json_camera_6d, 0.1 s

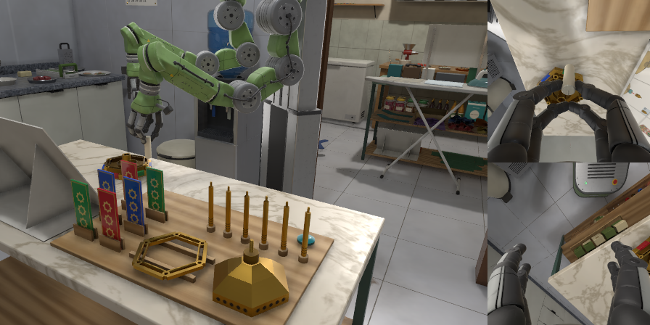R -441 -262 1542, -3 93 35, 43 33 -84, 126, tips 18 -74 147, 18 74 147, -18 74 147, -18 -74 147. L -315 -81 1166, -24 85 46, -51 29 -81, 13, tips 18 14 145, 18 -15 146, -18 -5 142, -18 6 142. Base. Camera 1315, 3 -94 -35
{"right": {"position": [-0.441, -0.262, 1.542], "rotation": [0.904, -0.125, 0.408, 0.426, 0.333, -0.841], "gripper": 0.126, "thumb": [0.018, -0.074, 0.147], "index": [0.018, 0.074, 0.147], "middle": [-0.018, 0.074, 0.147], "ring": [-0.018, -0.074, 0.147]}, "left": {"position": [-0.315, -0.081, 1.166], "rotation": [0.825, 0.432, -0.364, -0.510, 0.291, -0.809], "gripper": 0.013, "thumb": [0.018, 0.014, 0.145], "index": [0.018, -0.015, 0.146], "middle": [-0.018, -0.005, 0.142], "ring": [-0.018, 0.006, 0.142]}, "base": [0.000, 0.000, 0.000]}

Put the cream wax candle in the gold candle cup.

{"right": {"position": [-0.441, -0.262, 1.542], "rotation": [0.904, -0.125, 0.409, 0.426, 0.333, -0.841], "gripper": 0.126, "thumb": [0.018, -0.074, 0.147], "index": [0.018, 0.074, 0.147], "middle": [-0.018, 0.074, 0.147], "ring": [-0.018, -0.074, 0.147]}, "left": {"position": [-0.355, -0.103, 1.196], "rotation": [0.818, 0.440, -0.371, -0.518, 0.283, -0.807], "gripper": 0.000, "thumb": [0.018, -0.005, 0.137], "index": [0.018, 0.012, 0.132], "middle": [-0.018, 0.012, 0.132], "ring": [-0.018, -0.011, 0.133]}, "base": [0.000, 0.000, 0.000]}
